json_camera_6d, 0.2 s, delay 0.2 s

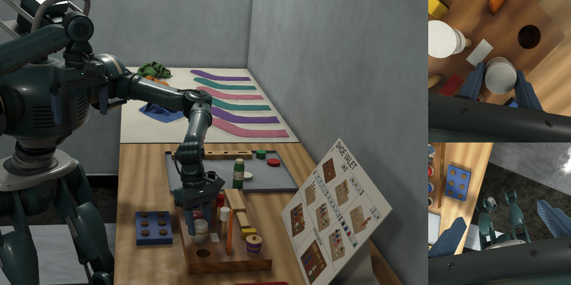R -318 -68 1309, -5 92 39, -75 22 -63, 110. L -39 232 1486, 11 97 20, -77 21 -60, 45. Base. Camera 859, 5 -92 -39
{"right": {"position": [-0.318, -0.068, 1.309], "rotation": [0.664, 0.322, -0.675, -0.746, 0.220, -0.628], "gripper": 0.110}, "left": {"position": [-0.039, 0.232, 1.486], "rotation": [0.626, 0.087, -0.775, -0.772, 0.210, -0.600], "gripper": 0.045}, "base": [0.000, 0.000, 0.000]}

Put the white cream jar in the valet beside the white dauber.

{"right": {"position": [-0.318, -0.068, 1.309], "rotation": [0.664, 0.322, -0.675, -0.746, 0.220, -0.628], "gripper": 0.110}, "left": {"position": [-0.040, 0.248, 1.493], "rotation": [0.626, 0.087, -0.775, -0.772, 0.210, -0.600], "gripper": 0.035}, "base": [0.000, 0.000, 0.000]}
